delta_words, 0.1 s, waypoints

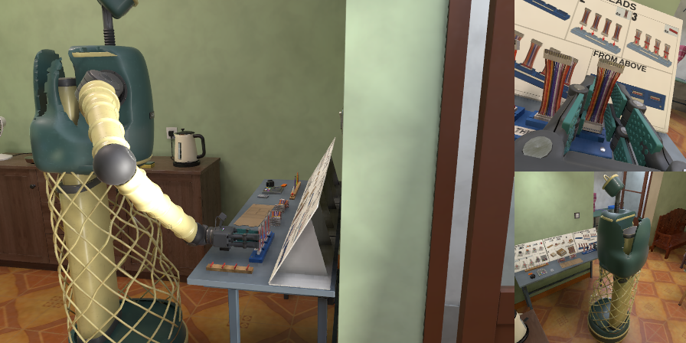R -21 599 1438, 98 1 -21, -21 0 -98, 24. Base. Camera 675, -1 24 97, 100 2 0

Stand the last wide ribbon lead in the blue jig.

R left 1 down 9 cw 1 close 10 B500500500
